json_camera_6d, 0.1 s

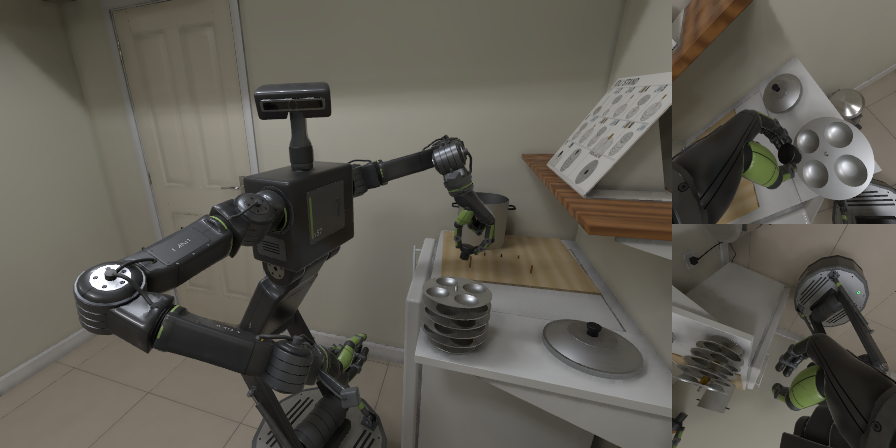R 53 252 703, 60 -34 72, -2 90 44, 17, tips 15 31 124, 23 63 125, 6 63 125, -10 40 66, -21 39 60. L 329 55 841, -18 91 36, -94 -27 22, 25, tips 14 -27 124, 24 -67 125, 6 -67 125, -10 -43 56, -22 -42 51. Base. Camera 1450, -4 -94 -34
{"right": {"position": [0.053, 0.252, 0.703], "rotation": [0.800, 0.281, -0.530, -0.023, 0.897, 0.441], "gripper": 0.017, "thumb": [0.015, 0.031, 0.124], "index": [0.023, 0.063, 0.125], "middle": [0.006, 0.063, 0.125], "ring": [-0.010, 0.040, 0.066], "little": [-0.021, 0.039, 0.060]}, "left": {"position": [0.329, 0.055, 0.841], "rotation": [-0.294, 0.303, -0.906, -0.939, -0.269, 0.215], "gripper": 0.025, "thumb": [0.014, -0.027, 0.124], "index": [0.024, -0.067, 0.125], "middle": [0.006, -0.067, 0.125], "ring": [-0.010, -0.043, 0.056], "little": [-0.022, -0.042, 0.051]}, "base": [0.000, 0.000, 0.000]}

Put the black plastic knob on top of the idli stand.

{"right": {"position": [0.053, 0.253, 0.703], "rotation": [0.800, 0.282, -0.530, -0.024, 0.897, 0.440], "gripper": 0.017, "thumb": [0.015, 0.031, 0.124], "index": [0.023, 0.063, 0.125], "middle": [0.006, 0.063, 0.125], "ring": [-0.010, 0.040, 0.066], "little": [-0.021, 0.039, 0.060]}, "left": {"position": [0.307, 0.071, 0.821], "rotation": [-0.195, 0.331, -0.923, -0.980, -0.092, 0.174], "gripper": 0.010, "thumb": [0.015, -0.041, 0.120], "index": [0.022, -0.059, 0.123], "middle": [0.007, -0.061, 0.122], "ring": [-0.010, -0.043, 0.056], "little": [-0.022, -0.042, 0.051]}, "base": [0.000, 0.000, 0.000]}
